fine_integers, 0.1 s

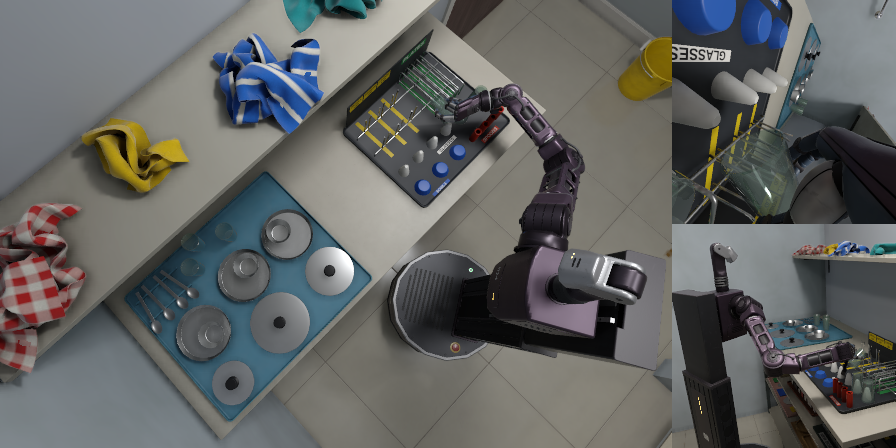R 344 -546 128, 85 -32 -42, 35 94 0, 41, tips 13 12 104, 20 66 105, 5 66 105, -9 36 47, -18 35 43. Base. Camera 509 168 1290, 5 -21 -98, -96 -27 0
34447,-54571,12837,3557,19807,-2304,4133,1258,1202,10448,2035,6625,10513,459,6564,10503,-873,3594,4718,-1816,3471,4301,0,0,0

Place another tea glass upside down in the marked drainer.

33517,-54079,10369,3549,19813,-2325,2637,1267,2493,10253,1891,5919,10432,526,6071,10374,-885,3620,4701,-1781,3470,4304,-7,-12,0
